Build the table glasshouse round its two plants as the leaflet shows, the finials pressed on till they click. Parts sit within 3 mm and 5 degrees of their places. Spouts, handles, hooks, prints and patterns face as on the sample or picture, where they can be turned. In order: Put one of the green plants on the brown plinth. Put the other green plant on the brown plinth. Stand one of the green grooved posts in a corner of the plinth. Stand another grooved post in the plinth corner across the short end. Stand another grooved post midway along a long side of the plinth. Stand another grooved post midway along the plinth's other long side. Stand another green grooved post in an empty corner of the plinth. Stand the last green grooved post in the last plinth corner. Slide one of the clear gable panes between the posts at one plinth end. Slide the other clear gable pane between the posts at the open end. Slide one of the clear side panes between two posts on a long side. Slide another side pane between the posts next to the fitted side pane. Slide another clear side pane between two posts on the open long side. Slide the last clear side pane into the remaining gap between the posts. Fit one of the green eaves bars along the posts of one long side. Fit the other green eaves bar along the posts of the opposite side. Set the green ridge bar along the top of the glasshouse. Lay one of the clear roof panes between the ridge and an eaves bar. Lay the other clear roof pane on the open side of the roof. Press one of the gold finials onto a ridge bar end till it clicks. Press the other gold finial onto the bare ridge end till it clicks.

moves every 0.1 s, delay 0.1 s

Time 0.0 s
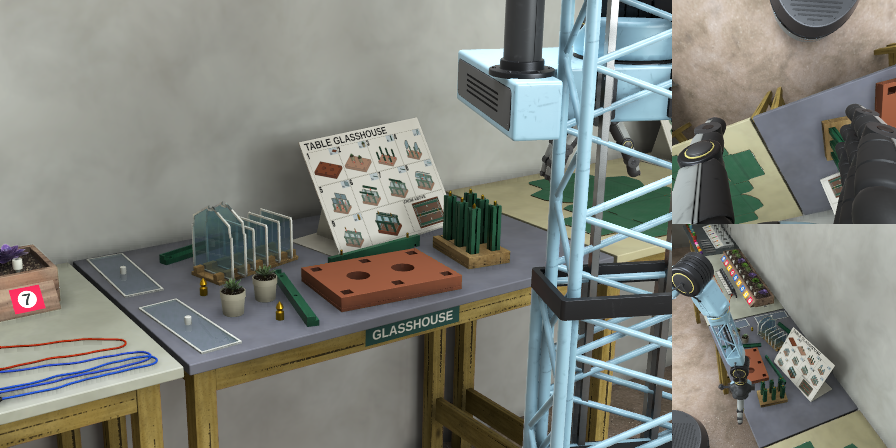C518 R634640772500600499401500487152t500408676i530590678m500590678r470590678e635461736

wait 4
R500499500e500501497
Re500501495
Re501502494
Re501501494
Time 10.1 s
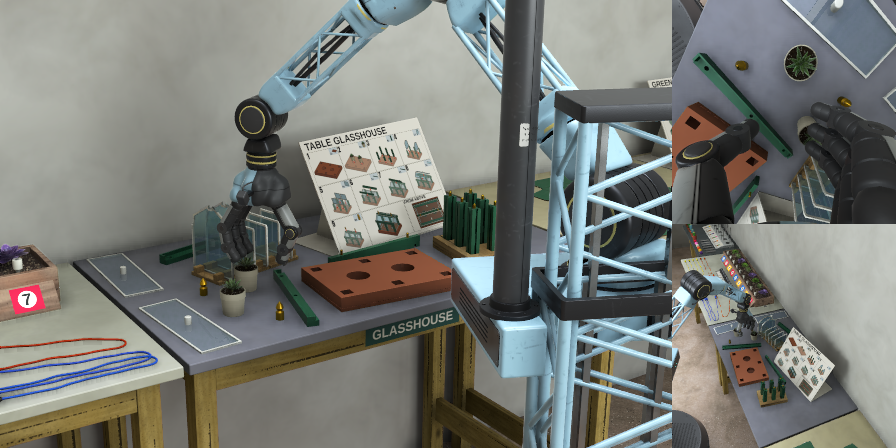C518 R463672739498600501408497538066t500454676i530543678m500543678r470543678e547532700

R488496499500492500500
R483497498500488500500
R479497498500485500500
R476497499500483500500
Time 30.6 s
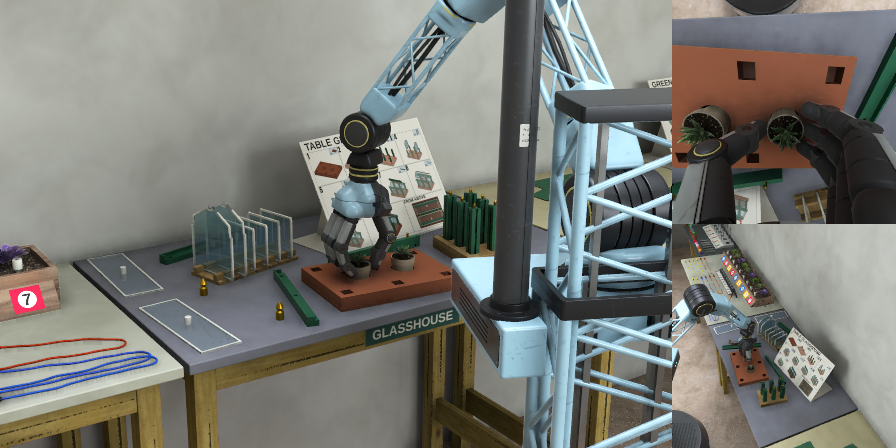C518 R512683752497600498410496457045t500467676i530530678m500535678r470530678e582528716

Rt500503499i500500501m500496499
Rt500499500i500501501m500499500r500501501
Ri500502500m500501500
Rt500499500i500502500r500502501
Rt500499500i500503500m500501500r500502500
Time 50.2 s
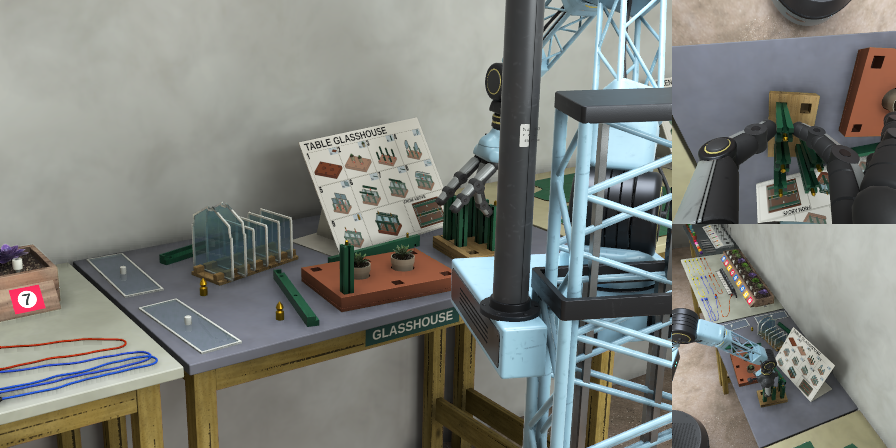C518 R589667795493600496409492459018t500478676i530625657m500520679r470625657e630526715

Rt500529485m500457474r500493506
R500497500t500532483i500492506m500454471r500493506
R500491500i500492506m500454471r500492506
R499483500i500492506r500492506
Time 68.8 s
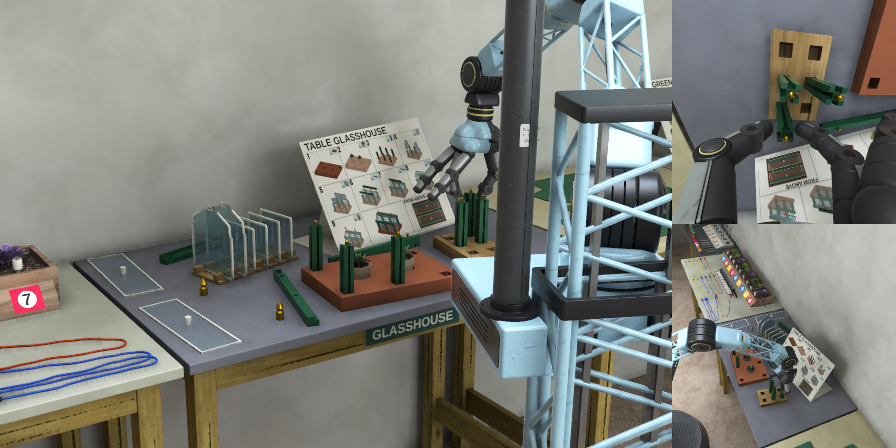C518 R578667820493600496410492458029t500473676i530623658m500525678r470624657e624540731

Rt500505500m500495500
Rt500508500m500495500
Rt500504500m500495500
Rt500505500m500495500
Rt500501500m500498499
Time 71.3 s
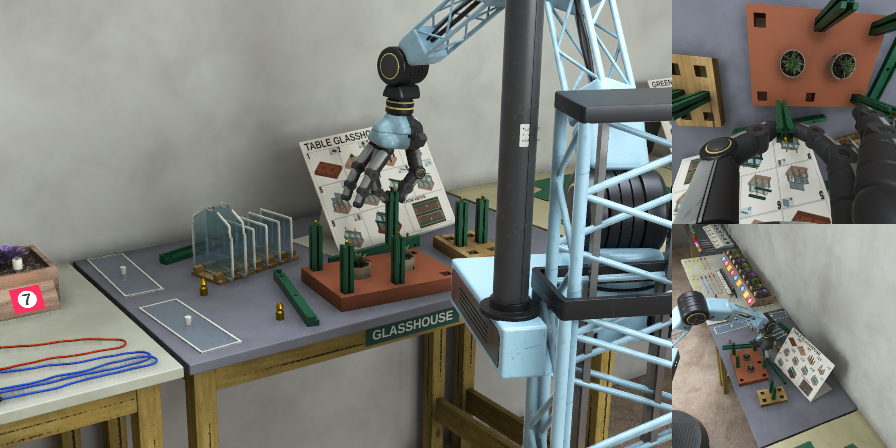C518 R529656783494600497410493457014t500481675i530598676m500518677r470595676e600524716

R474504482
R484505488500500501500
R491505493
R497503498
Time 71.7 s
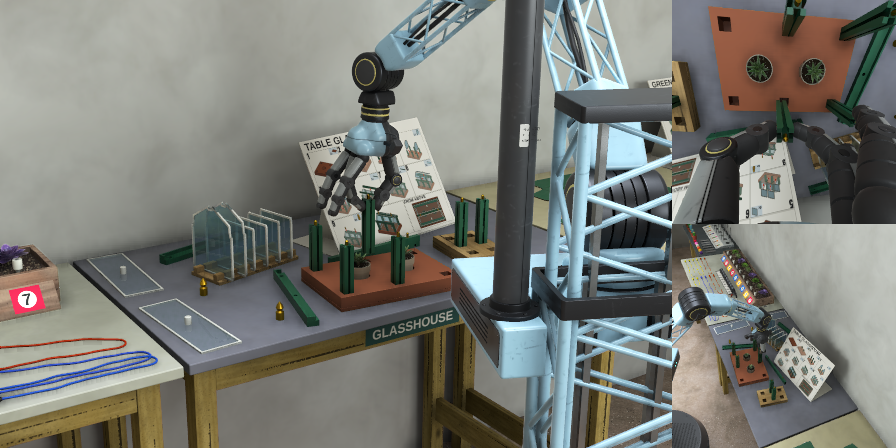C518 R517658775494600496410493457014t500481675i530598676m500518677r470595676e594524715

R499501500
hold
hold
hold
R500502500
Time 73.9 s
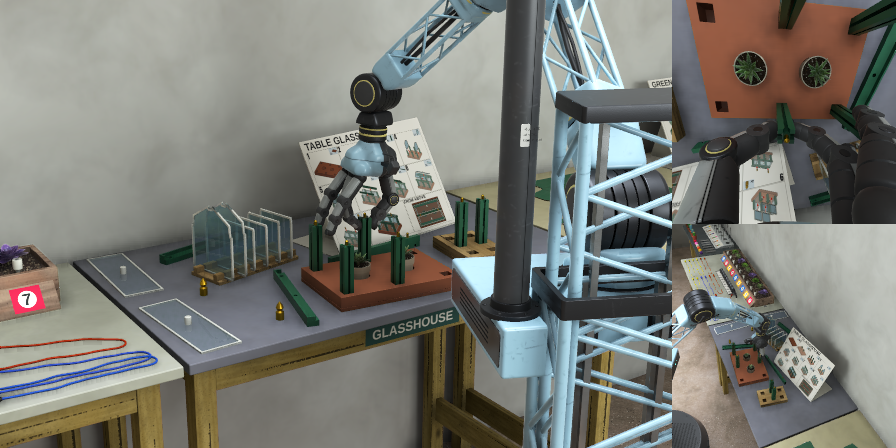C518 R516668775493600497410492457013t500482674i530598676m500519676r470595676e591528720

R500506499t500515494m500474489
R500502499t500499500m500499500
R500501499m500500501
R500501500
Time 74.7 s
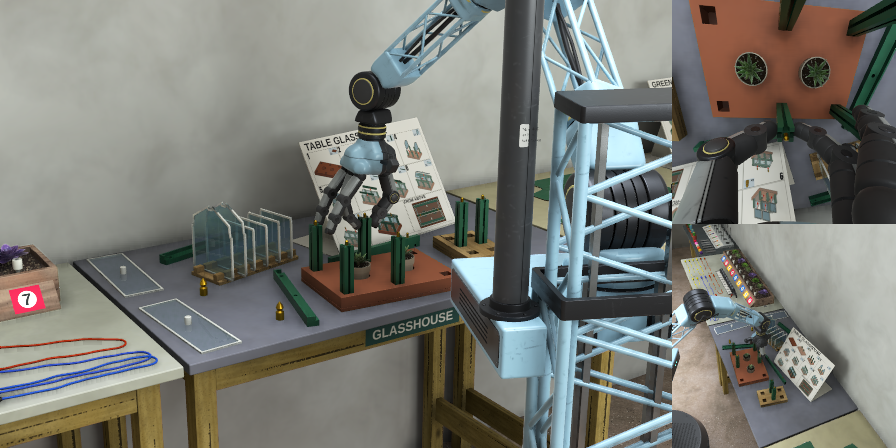C518 R516666774494600497410493457019t500479674i530598676m500521678r470595676e591527718

R516468507i500505497r500505497e517488489
R532474515500501500500t500497501i500515491m500502501r500516491
R543485521500502499500t500496501i500516490m500502501r500517490
R546493522500503499500i500516489r500516490
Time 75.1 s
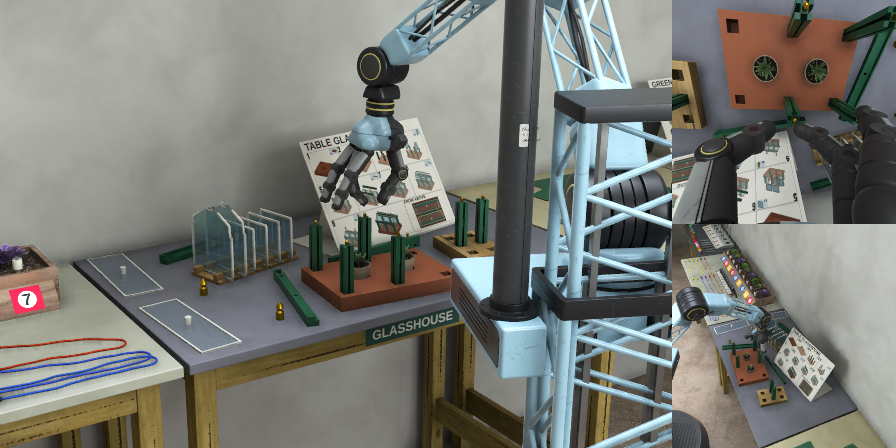C518 R522654778494600497410493457023t500477674i530603673m500523677r470601673e598522714

R547498523500503499500t500497501i500514490r500513491
R549501523500502499500i500510492m500501500r500510492
R548502523500502499500i500506495r500508494
R547502523500502498500i500503497r500505496
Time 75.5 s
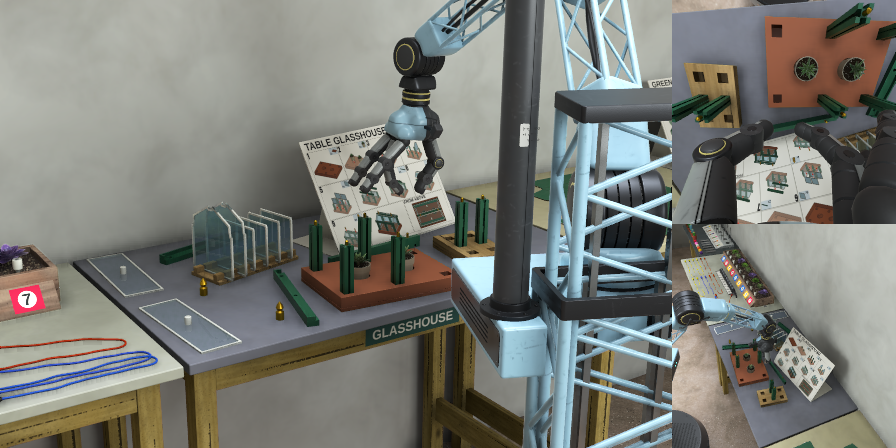C518 R542652788495600498408494460028t500473675i530621660m500525678r470619661e607521713

R546502522500502498500
R543503520501502499500
R535505517501502499500r500502498
R527506513501502499500
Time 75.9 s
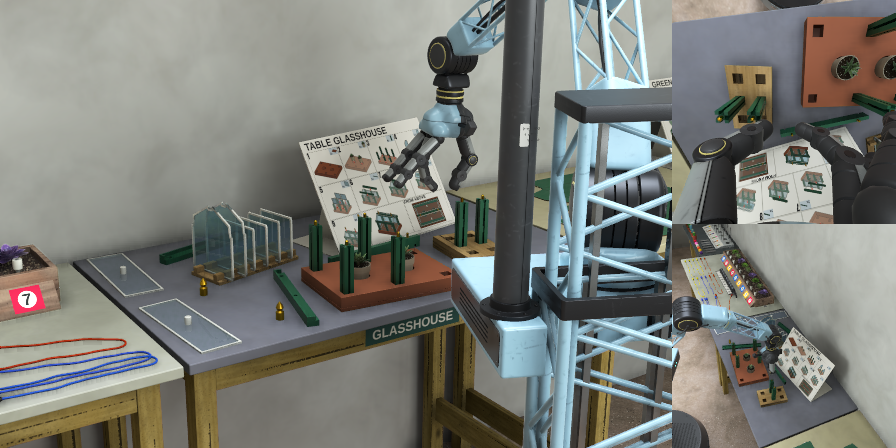C518 R562653797496600498407495463029t500473675i530624657m500525678r470623659e615523715

R517506509
R509505505
R504503502
hold
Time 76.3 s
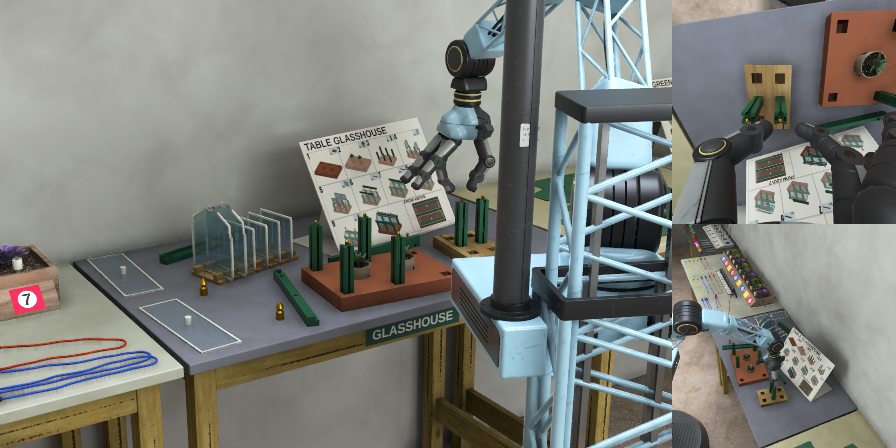C518 R570655802496600498407496465029t500473676i530624657m500525678r470623659e618525717

R500500499
hold
hold
hold
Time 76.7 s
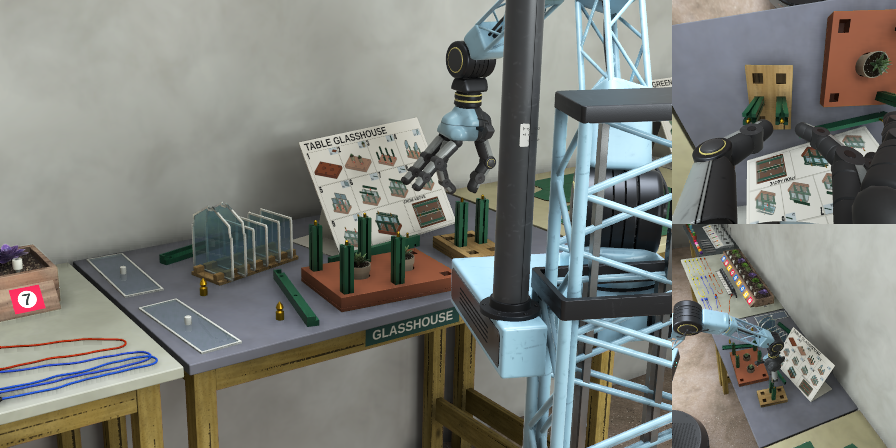C518 R570656802497600499407496465029t500473676i530624657m500525678r470623659e618525717

R500503500
R500507500
R500513500
R500516500
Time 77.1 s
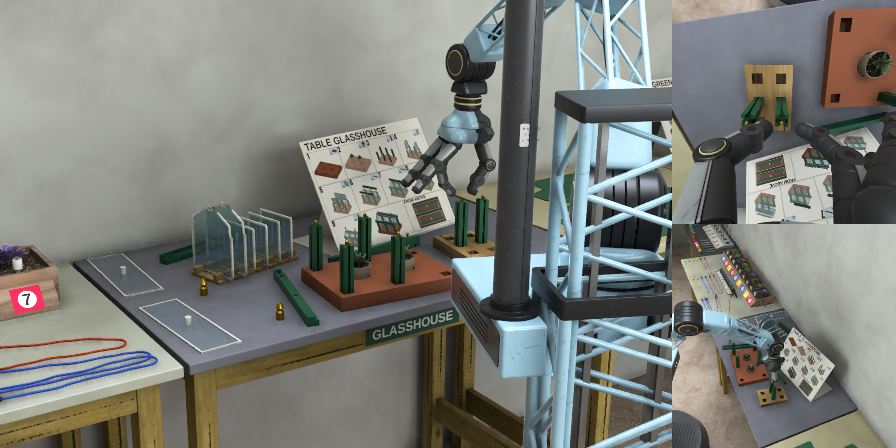C518 R570658802497600499407496465029t500473676i530624657m500525678r470623659e618525717

R499516500
R499514499
R500511499
R501507500
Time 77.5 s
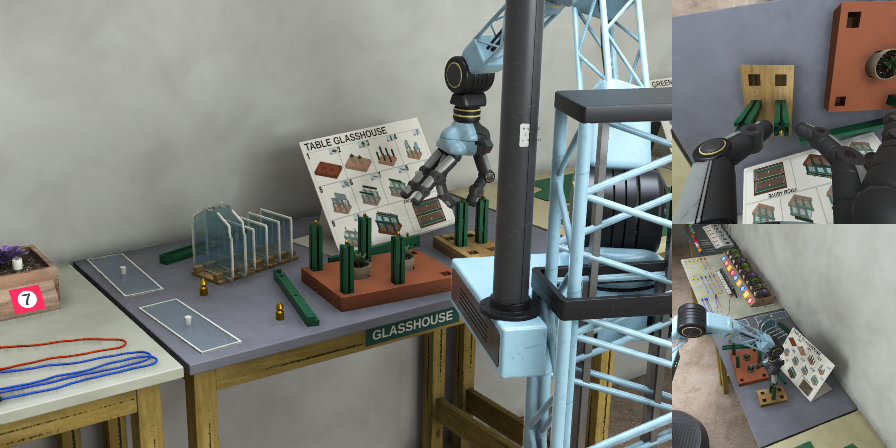C518 R570664801497600498407496465029t500473676i530624657m500525678r470623659e618528720

R501503500
R500501500
hold
hold
Rt500501500m500499500r500502498
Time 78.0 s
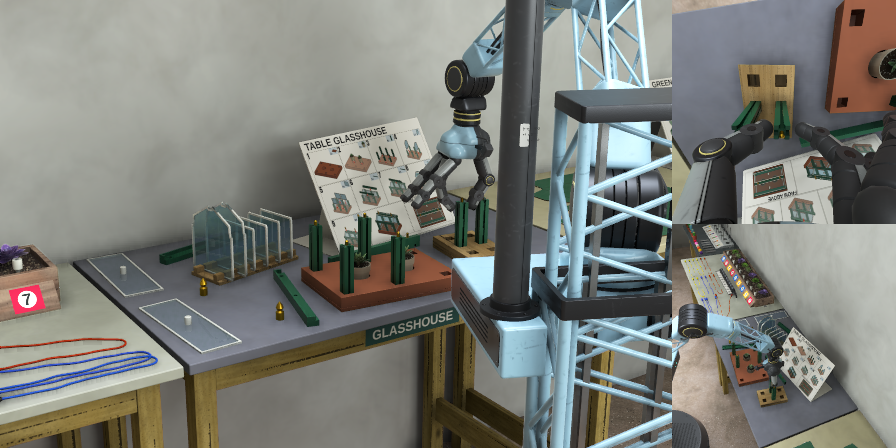C518 R570666802497600499407496465029t500473676i530624657m500525678r470623659e618528721

Rt500504500m500495500
Rt500508500m500492500
Rt500501500m500499500
Rt500508497i500497503m500487495r500501499
Rt500519492i500495505m500470486r500498502
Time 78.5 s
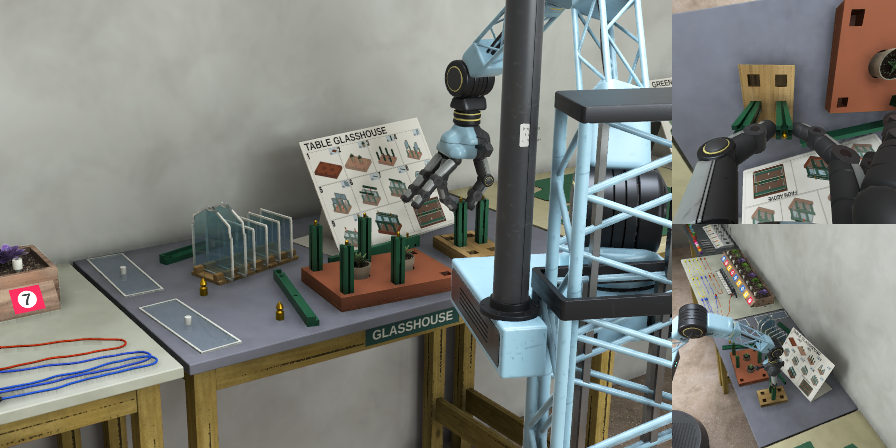C518 R570666802497600499407496465020t500477676i530624657m500520678r470622659e618528721

Rt500531485i500493506m500456474r500495504
Rt500532484i500492506m500456473r500492506
R500499499i500492506r500492506
R500495499i500492506m500456473r500495504
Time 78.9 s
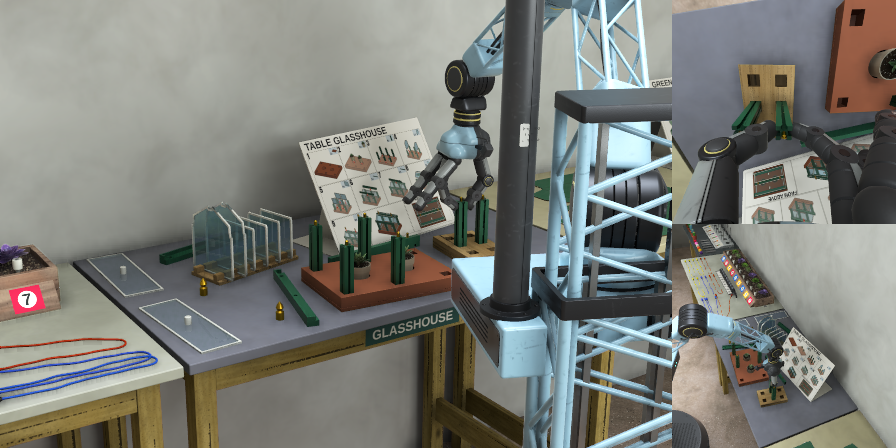C518 R570666802497600499407496465014t500480674i530617663m500517676r470615665e618528721

R500490500i500492505
R500483499i500492505r500499500
R499478495i500492505
R494480481499499500500i500492505r500498501
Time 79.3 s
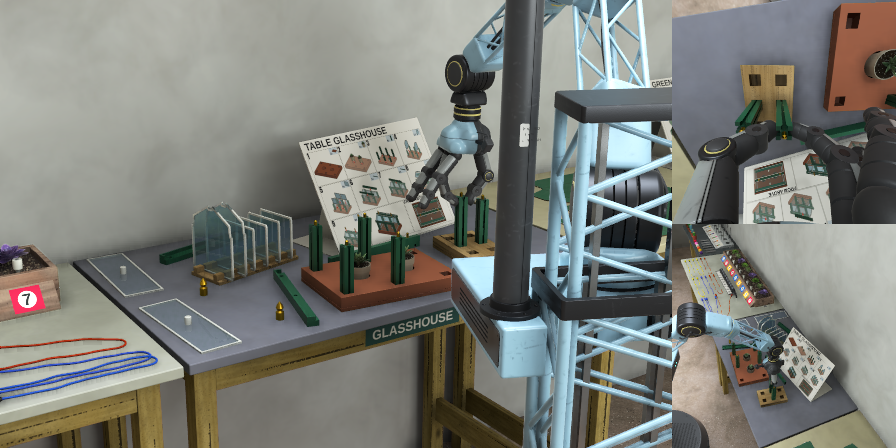C518 R570662801497600499407497465014t500480674i530607670m500517676r470608670e618527719

R490486465499498501500i500493504r500495503
R488492455499498501500i500496502r500494504
R487495452499497501500
R486498452499497501500i500498501r500498501
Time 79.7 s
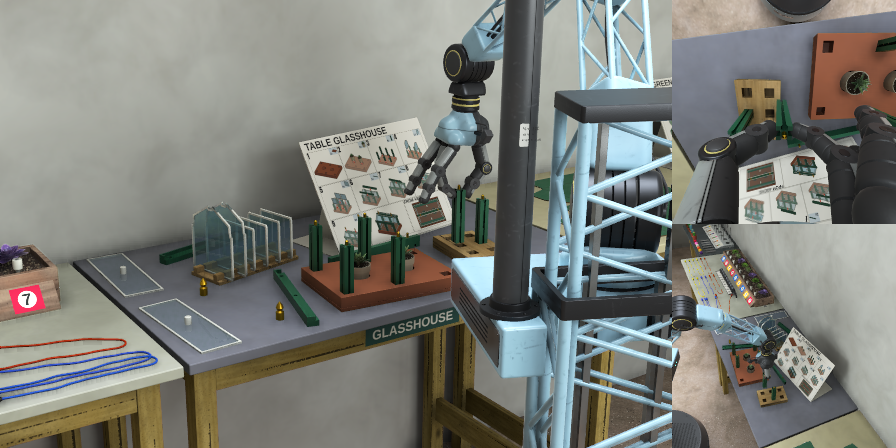C518 R567656788496600498407495463014t500480674i530599675m500517676r470604673e617519709

R487500451499497502500
R488500453
R489501457499498501500r500499500
R489503464499498501500
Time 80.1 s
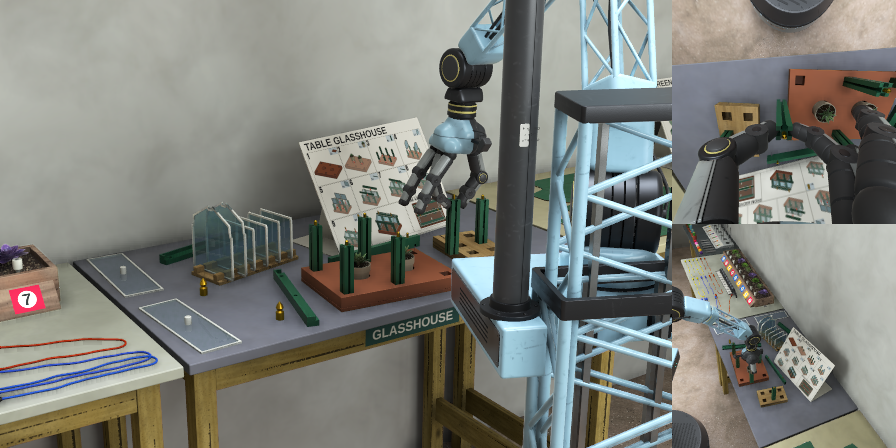C518 R562655768494600498409494459014t500480674i530598675m500517676r470601674e615511697

R492505472499498501500i500499500r500498501
R495505483r500497501
R497505491
R499503496i500498501r500497501
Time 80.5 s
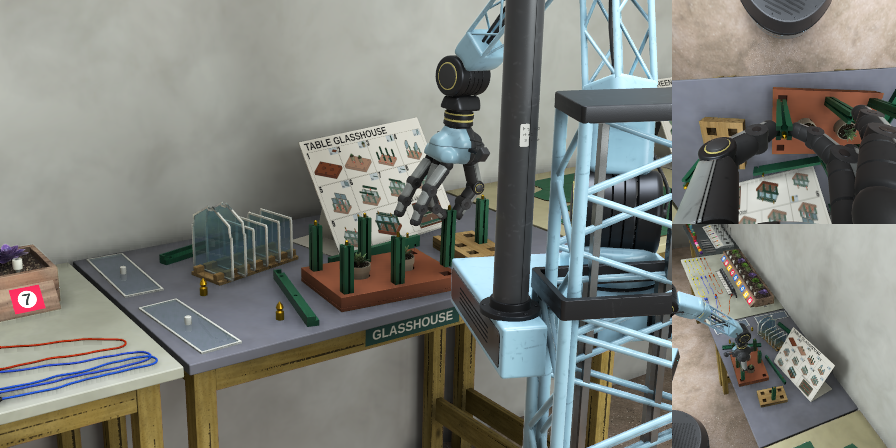C518 R558657755493600497410493457014t500480674i530597676m500517676r470599675e614508691

Rr500497501
hold
hold
hold
R501502500
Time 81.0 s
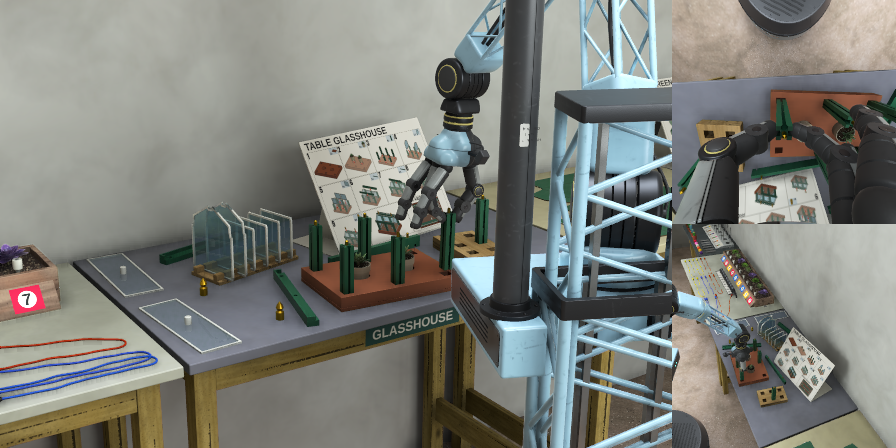C518 R558658754493600497410492457014t500480674i530595677m500517676r470595676e614508691

R501505500
R500506500
R500505500
R500505500
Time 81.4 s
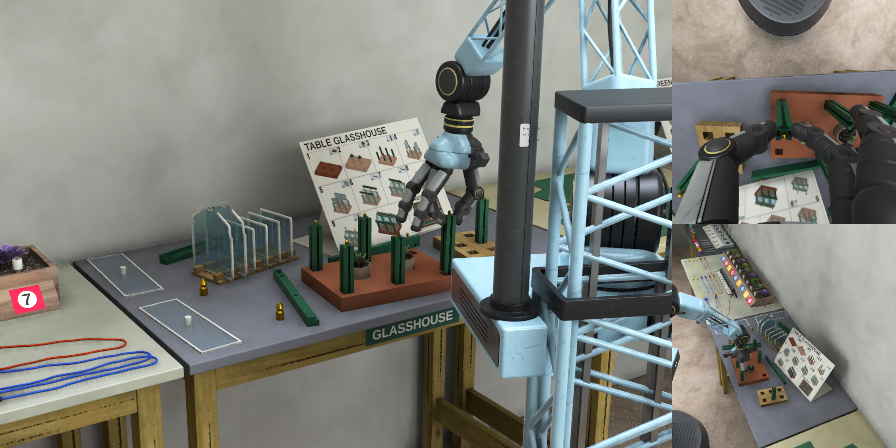C518 R558660754493600496410492457014t500480674i530595677m500517676r470595676e614509693

R500506500
R500508500
R499509500501500499500
R499511499
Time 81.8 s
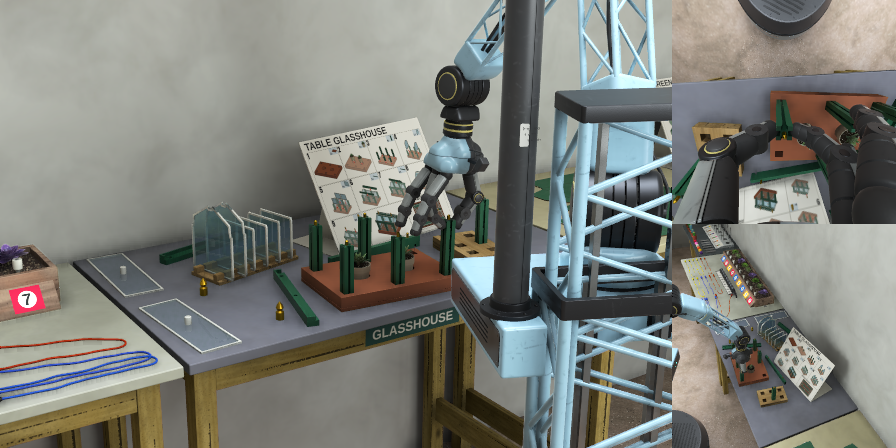C518 R558662754493600497410492457013t500480674i530595677m500517676r470595676e613510695

R499512498500500499500
R500513499500500499500
R500513500
R500513500
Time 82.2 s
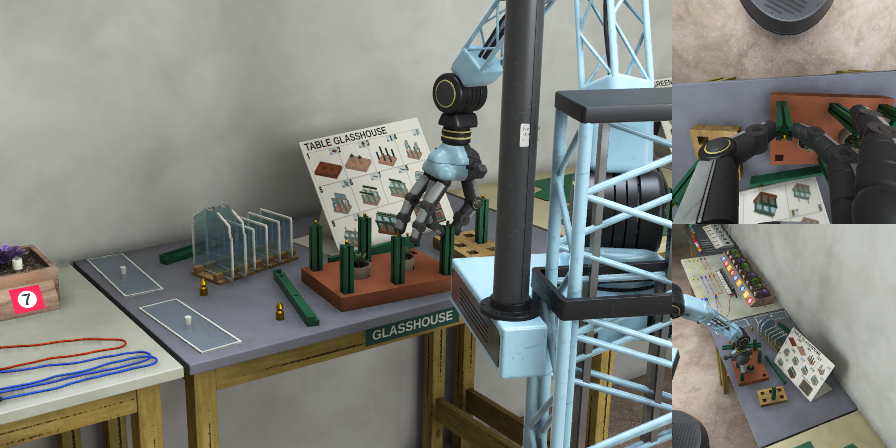C518 R558666754495600497410494457013t500481674i530595677m500517676r470595676e612511697

R501511500
hold
hold
hold
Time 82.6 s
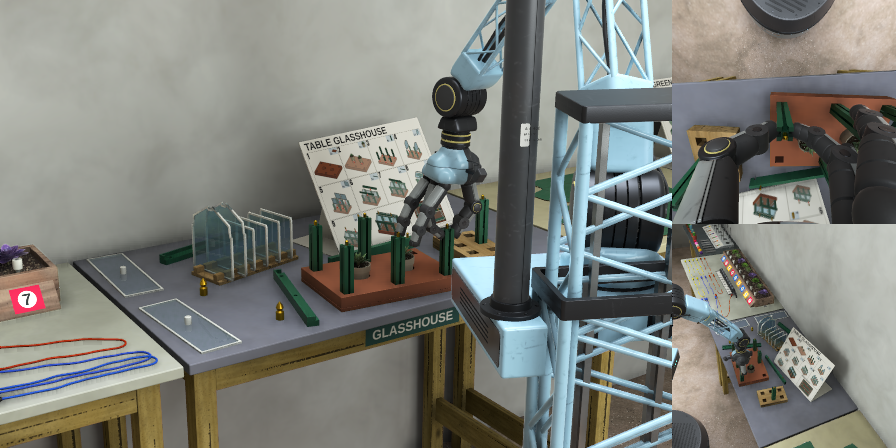C518 R558667754495600498410494457013t500481673i530595677m500518676r470595676e611512698

R500506499t500515494m500475490
R500502499t500499500m500499500
R500502499m500499500
R500501499m500499500
R500496499t500500499m500499500
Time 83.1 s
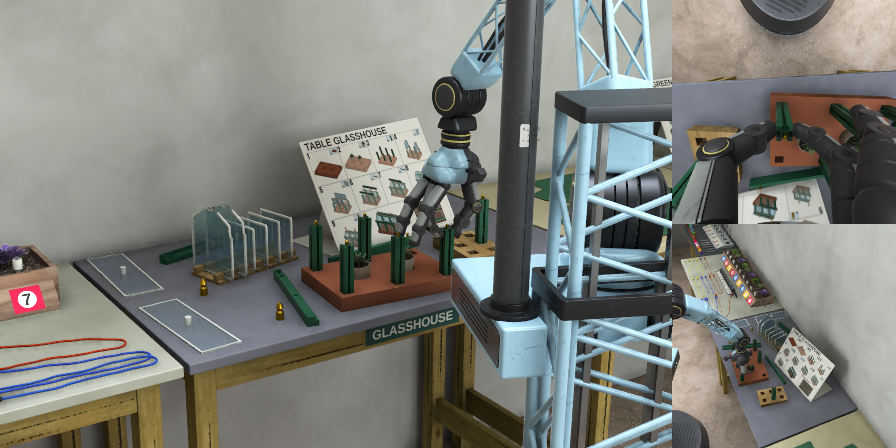C518 R558667754495600497410494457017t500479674i530595677m500520677r470595676e612511698

R500488500m500500499
R502477503t500499500m500501499
R505470509t500499500
R513476526500502500500t500498501i500509496m500502501r500509496
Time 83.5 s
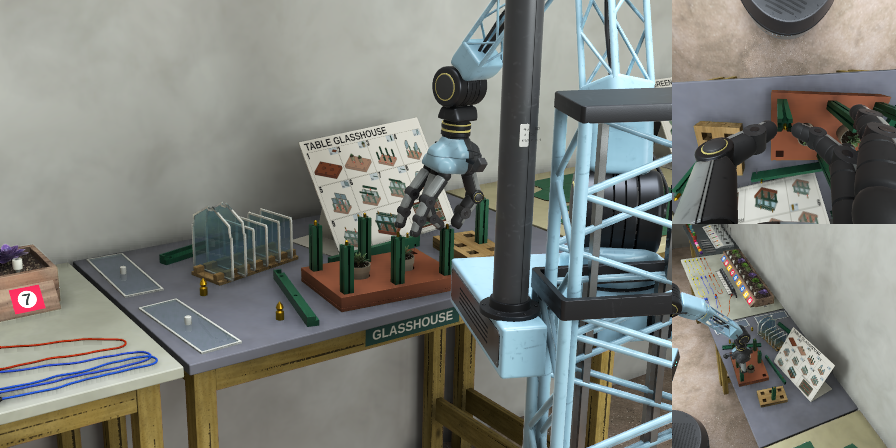C518 R558660755495600498410494457018t500479673i530595677m500520676r470595676e612509694

R522488542500503500500t500496501i500517491m500503501r500517491
R527497551499503500500t500496502i500521487m500504502r500517490
R527499552499503500500t500496502i500517488r500516489
R525499551500503501500i500513490r500514489
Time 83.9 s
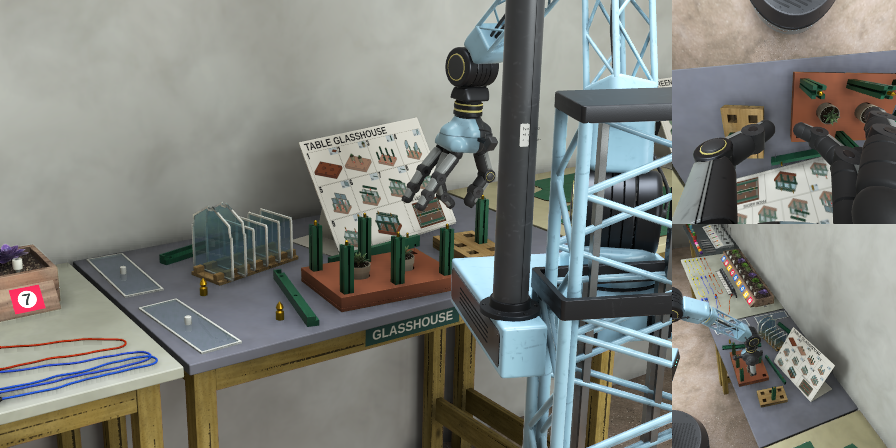C518 R567655773494600497408494460025t500475675i530613667m500524678r470611667e617511697

R525500551501503501500t500498501i500509493r500511492
R525500549501503500500m500501500r500507495
R524501547500503500500i500502498
R521503540500503500500i500502498e512520523
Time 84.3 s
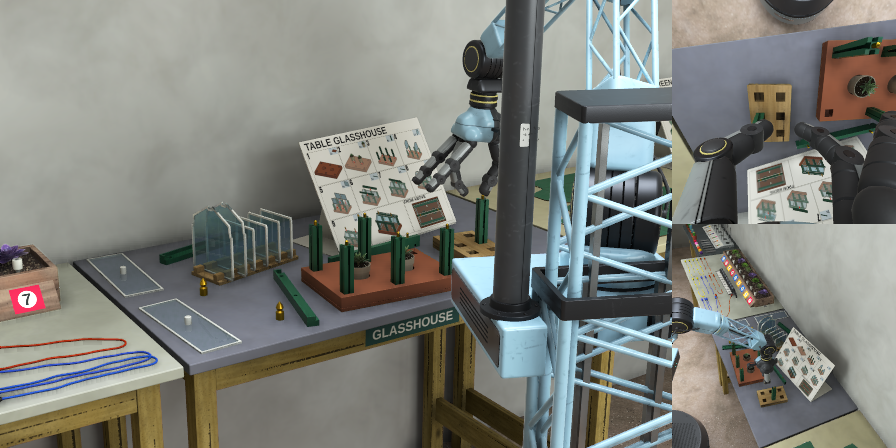C518 R577654794493600497407492464029t500473676i530623659m500525678r470625657e622519709

R517505532r500500499
R510505520501501500500i500503497
R504505511r500503497
R502503504
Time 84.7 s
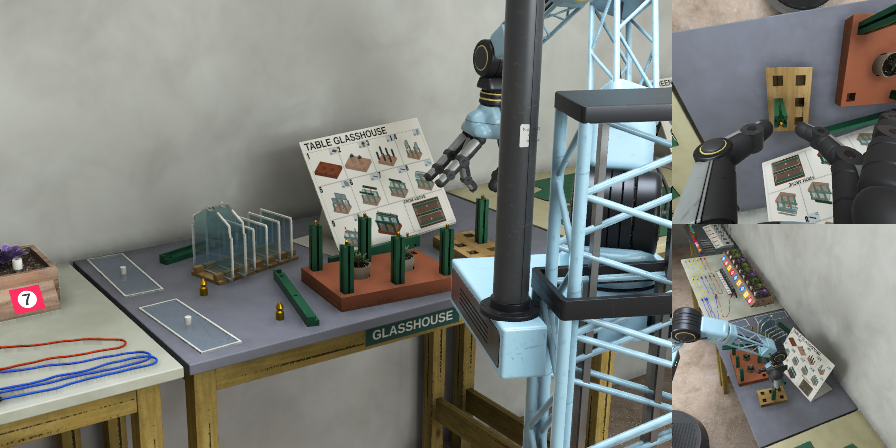C518 R583656806493600496406492467029t500473676i530622659m500525678r470620661e626527718

Ri500504496r500505496
R500500499r500505496
Rr500503497
Rr500500499
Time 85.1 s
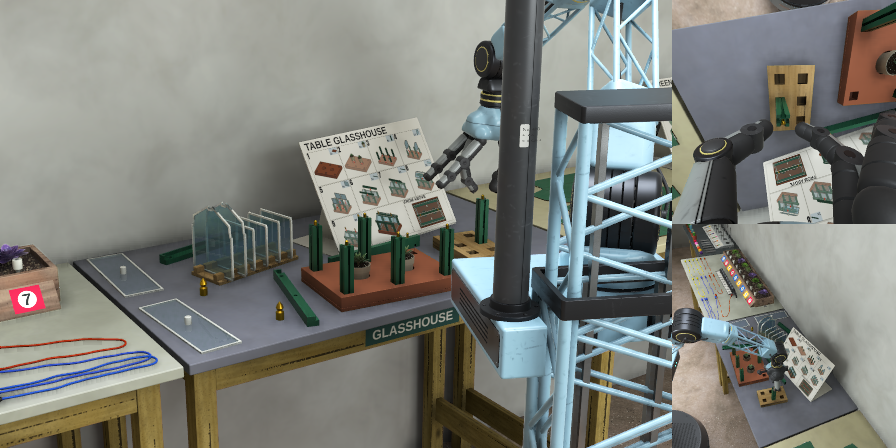C518 R583657807493600497406492467029t500473676i530622659m500525678r470625657e627528719

Rr500501499
Rr500503497
Rr500503497
R500501500r500504497
R500506500r500504496
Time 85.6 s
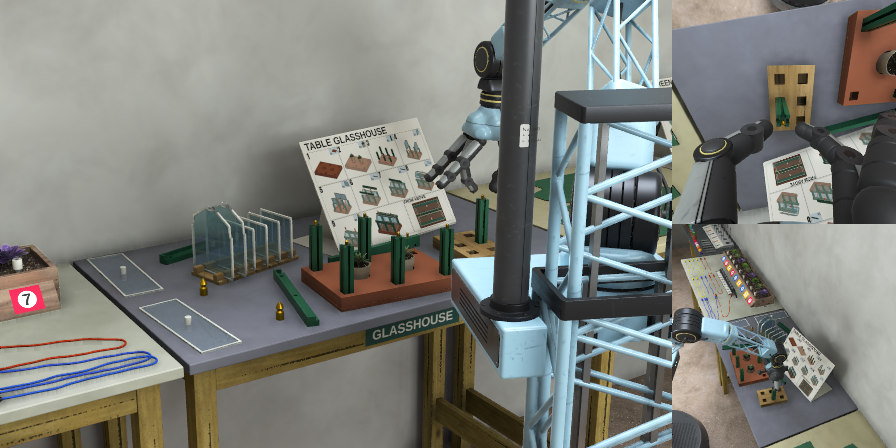C518 R583657807493600497406492467029t500473676i530622659m500525678r470622660e627528719

R500511500r500503497
R500517501r500501499
R500519501
R500517500
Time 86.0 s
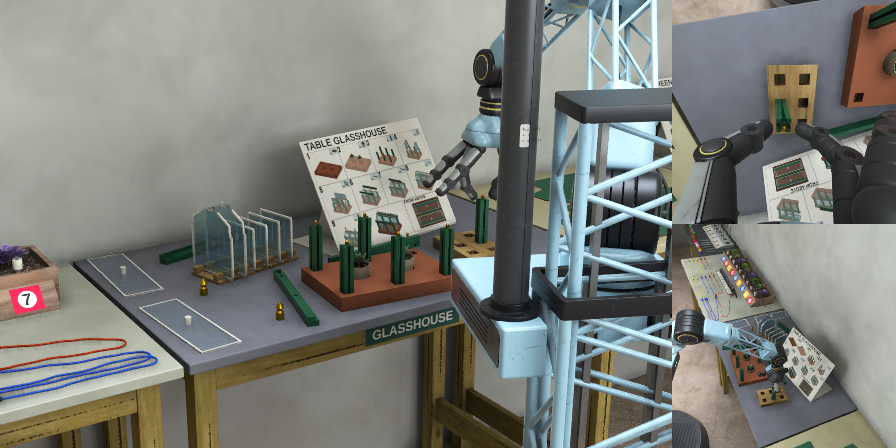C518 R583663807493600497406492467029t500473676i530622659m500525678r470625656e627529721

R500512500
hold
R500502499
hold
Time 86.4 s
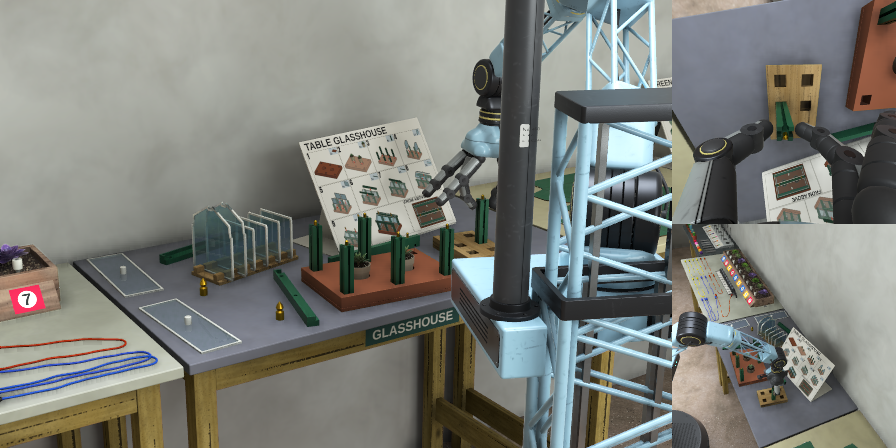C518 R583667807493600497406492467029t500473676i530622659m500525678r470625657e626532723

hold
Rt500502500i500503497m500498500
Rt500505500m500495500
Rt500505500m500492500
Rt500505500i500503497m500495500
Rt500505500m500495500
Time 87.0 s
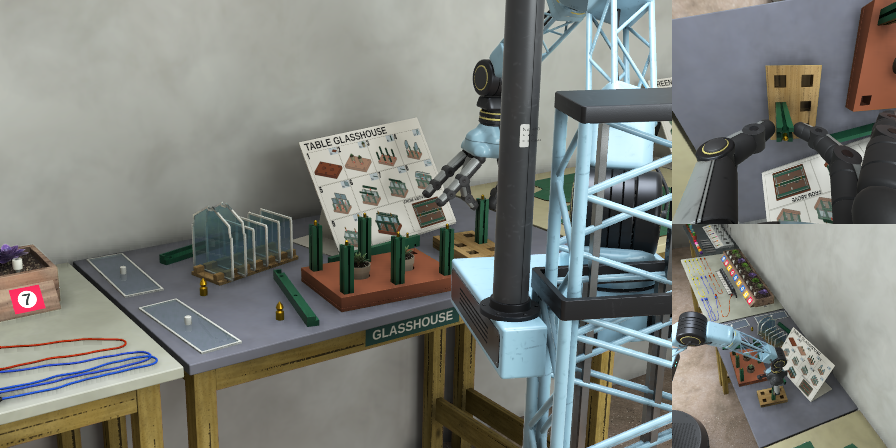C518 R583667807493600497406492467022t500476676i530621660m500521678r470625657e626532723

Rt500506498i500503497m500491497r500499501
Rt500518493i500500499m500472487r500494505
Rt500529485i500497502m500456474r500493506
R500499500t500531483i500494504m500454471r500493506
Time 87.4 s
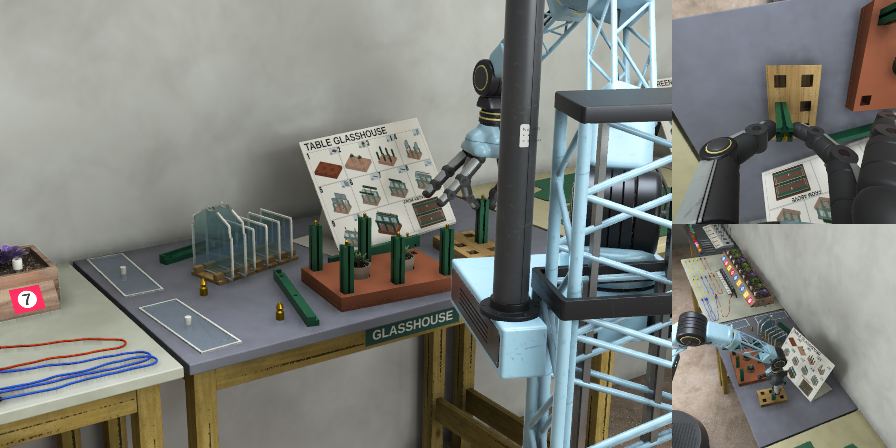C518 R583667807493600497406492467016t500479676i530619662m500518678r470623658e626532723

R500494500t500531483i500495504m500454471r500492506
R500488500t500531484i500497502m500453470r500492506
R497480498t500531484i500499501m500452470r500492506
R490476496500499500500r500492505
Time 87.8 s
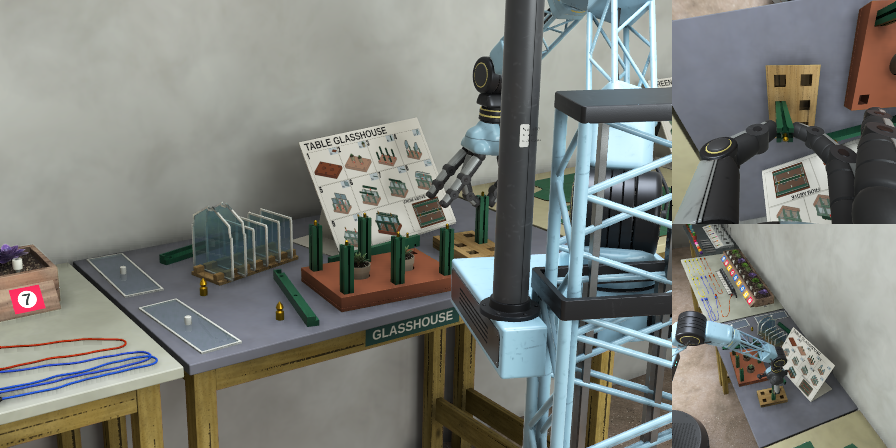C518 R583665807493600497406492467013t500481675i530610669m500518677r470614666e626531722

R475481488500498500500i500497502r500492505
R460489481500497499500i500498501r500493504
R450494477500496499500r500493504
R448497476500496500500i500499501
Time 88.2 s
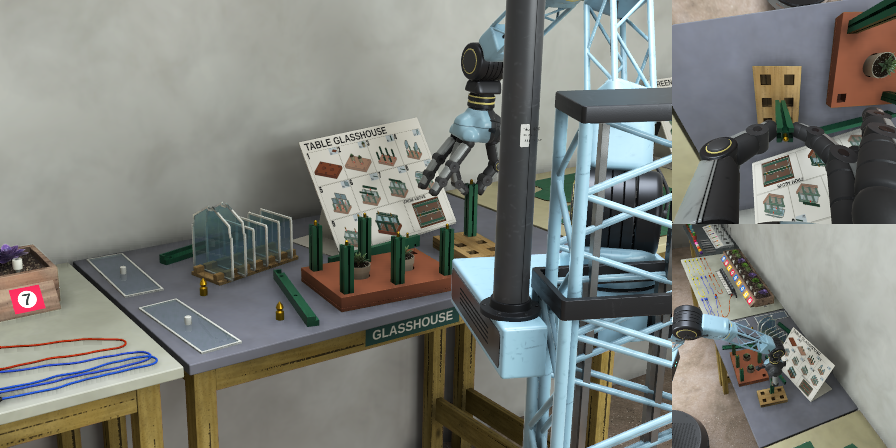C518 R573657802493600497407493464013t500481675i530607671m500518677r470605672e622526717

R451500476500496501500i500497502r500495502
R453502477499496501500
R459503481499497500500i500499500m500452469r500497501
R468504485500498500500r500497501
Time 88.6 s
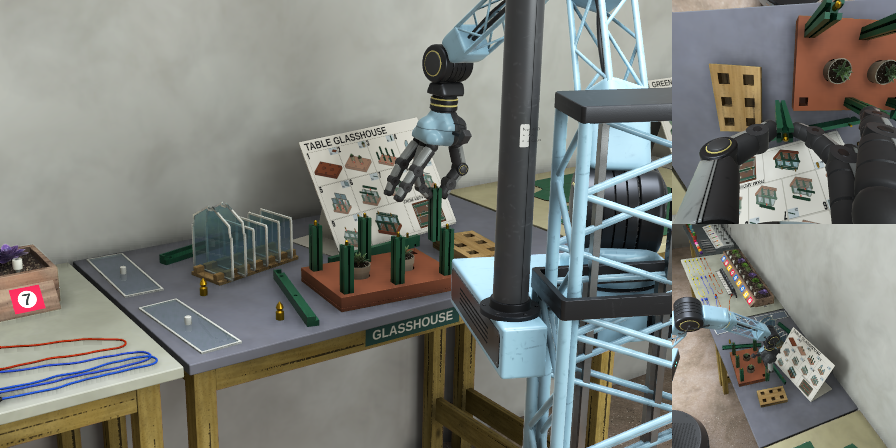C518 R552657792493600497409492459013t500481675i530605672m500518677r470598675e612524716

R480505490i500499500
R490505494500499501500i500496502
R496504498i500495503
hold
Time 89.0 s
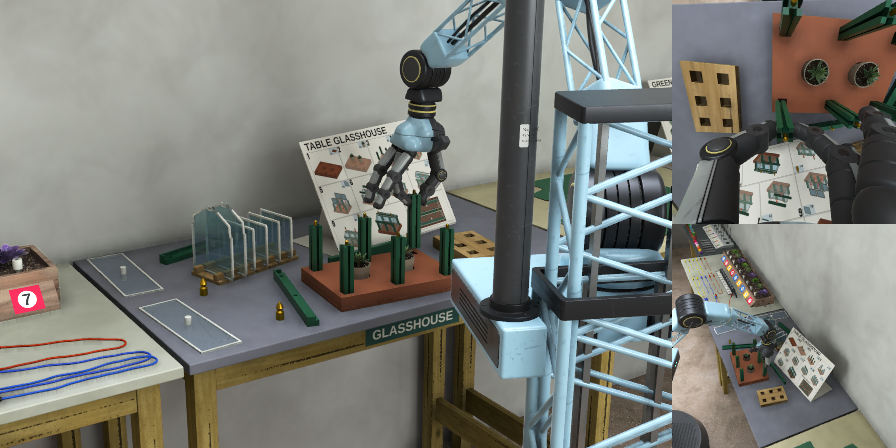C518 R543659787494600496410493457013t500481675i530603672m500518677r470595676e608524716

Ri500497502
hold
Ri500499500
Ri500501499
hold
Ri500498500
hold
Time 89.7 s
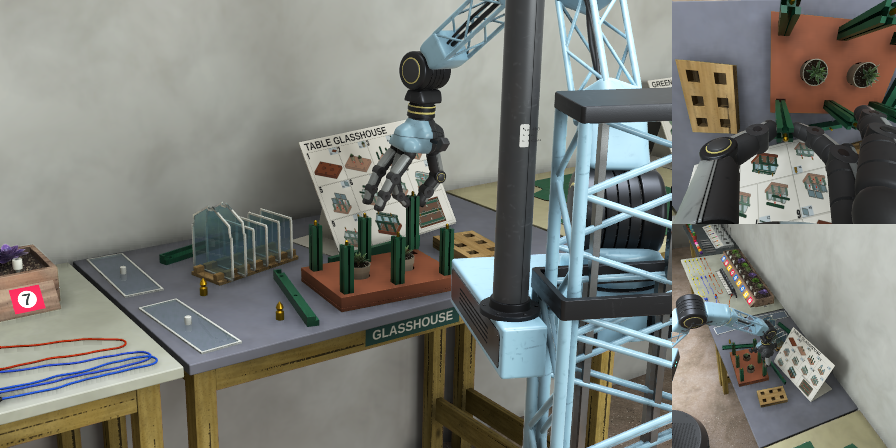C518 R542659787493600496410492457013t500481675i530599675m500518677r470595676e608524717

R499502499i500497501
R498504499i500498501
R498506500
R500506500
R501507500
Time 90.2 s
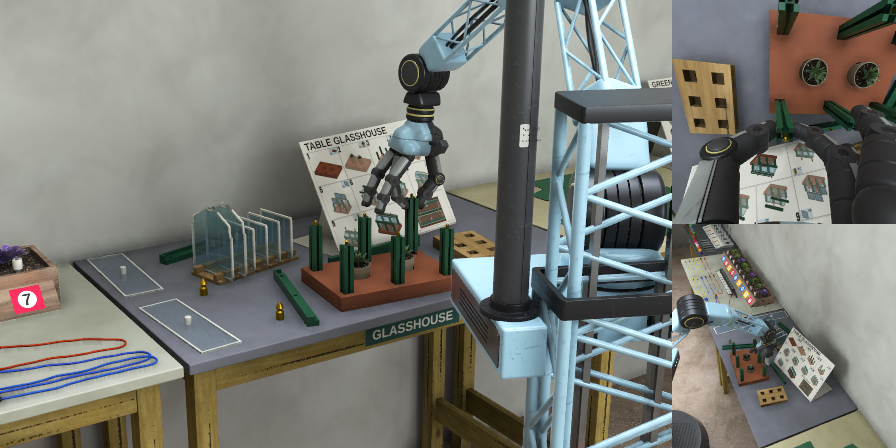C518 R542661787493600496410492457013t500481675i530595676m500518677r470595676e607525717

R501508500
R501510500
R501513500
R501515500499501501500
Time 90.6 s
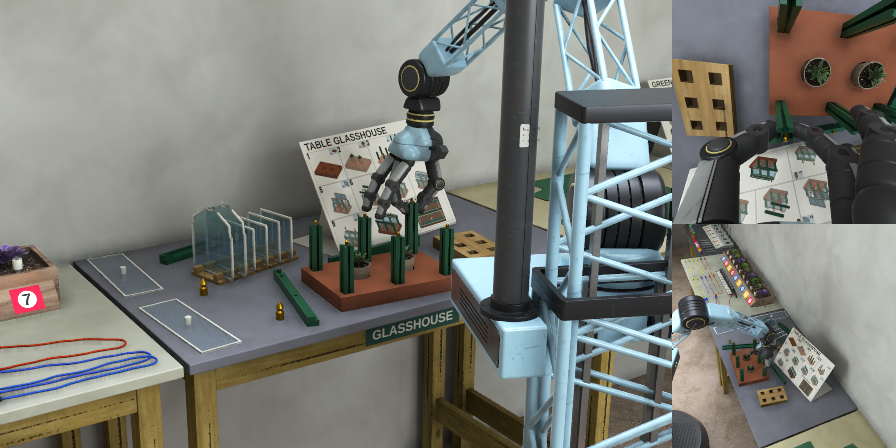C518 R542664787493600496410492457013t500481675i530595676m500518677r470595676e607526719

R501515500
R502514500
R501512500
R501511500
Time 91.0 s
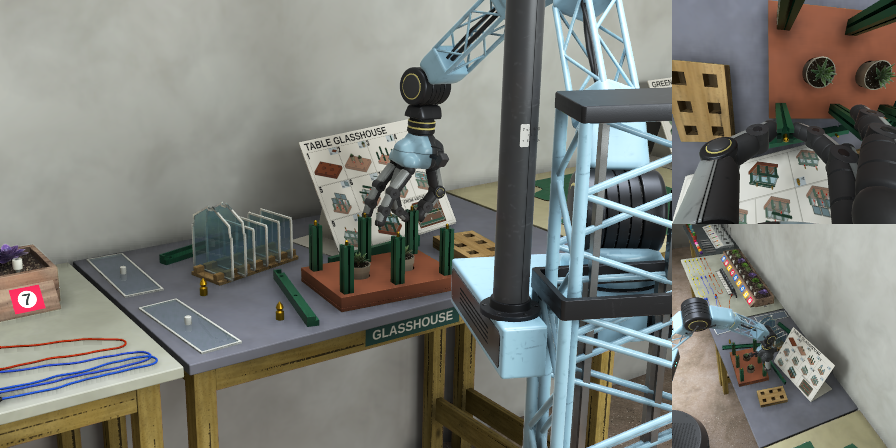C518 R542668787492600496410491457013t500481674i530595676m500518677r470595676e607528721

hold
hold
R500506499t500516493m500473488
R500502499t500499500m500499500
R500502499m500499500
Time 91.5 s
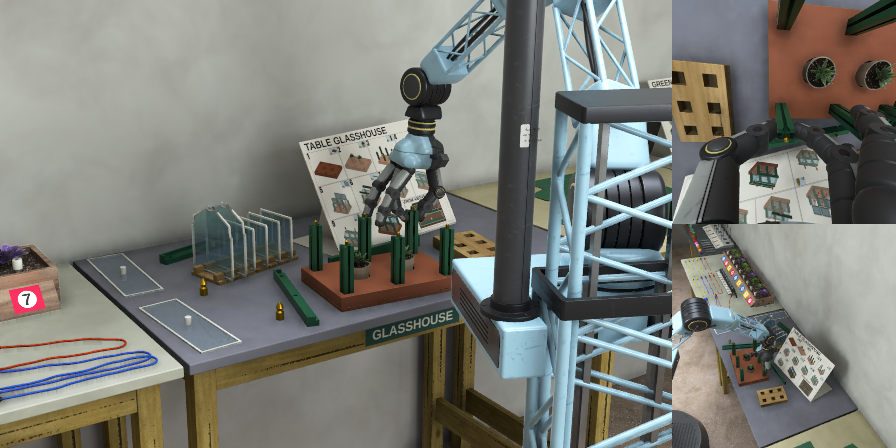C518 R542668787492600496410491457014t500481674i530595676m500518677r470595676e607528721

R500501500m500499500
R500497500t500500499m500499500
R500491500t500499500m500500499
R500482500t500496500m500503499
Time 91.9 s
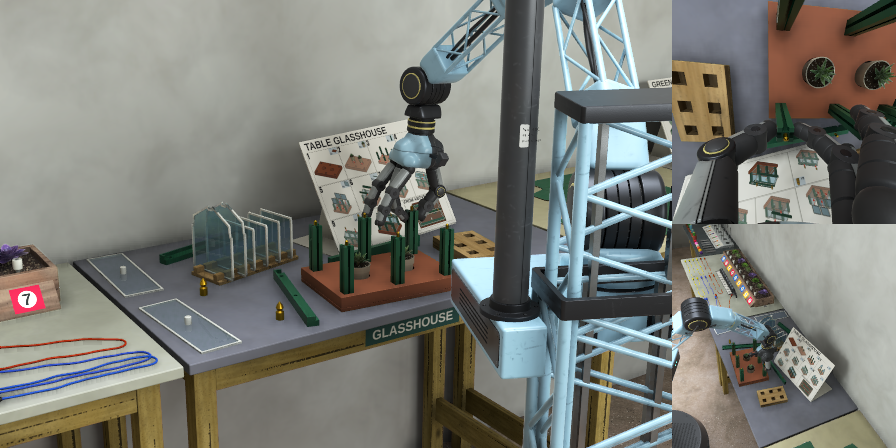C518 R542667787492600496410491457019t500479674i530595676m500521678r470595676e607528721

R501477499m500503499
R500481499i500504498m500504500r500504498
R500488500t500498501i500515492r500515492
R500495501t500498501i500517491m500502501r500520488
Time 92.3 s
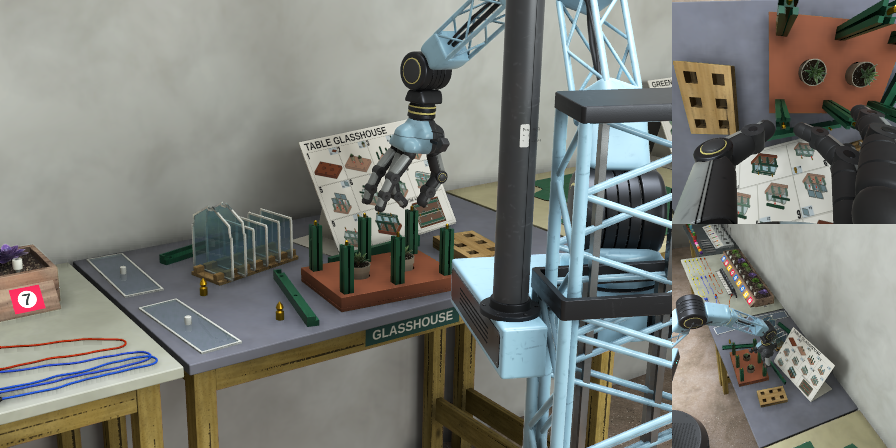C518 R542659787492600496410491457025t500475675i530597675m500524677r470597675e608524717

Rt500498501i500516490r500519488
R500500500t500498501i500515489r500515489
Ri500512490
R499499500t500501500i500509492m500498500r500507495
